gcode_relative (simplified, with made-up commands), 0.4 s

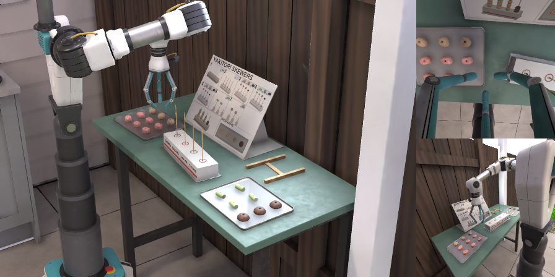R 384 78 142, -1 -1 -100, -28 -96 1, 40, tips 0 -27 199, 23 13 200, -23 13 199. Base. Camera -357 -2137 1156, 35 82 -45, 92 -40 -1

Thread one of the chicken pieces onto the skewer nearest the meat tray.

G91 G1 X8.6 Y51.3 Z-62.1 A0.1 B0.1 C6.6 S39.6
M100 (base) 0.0 -0.3 0.0
